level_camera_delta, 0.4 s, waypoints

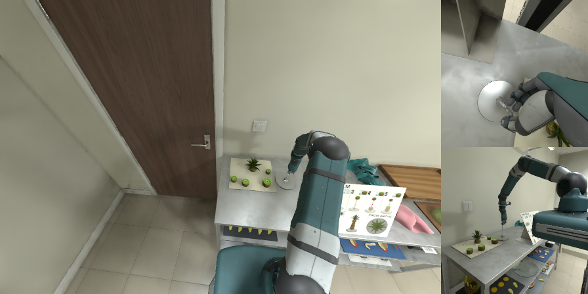R 463 748 579, 36 80 49, -47 60 -64, 20, tips 15 29 124, 24 65 125, 6 64 125. Base. Camera 919, 0 70 71, 100 0 0

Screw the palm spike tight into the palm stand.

R500500501500499500498t500502500i500498500m500497500 B500500500
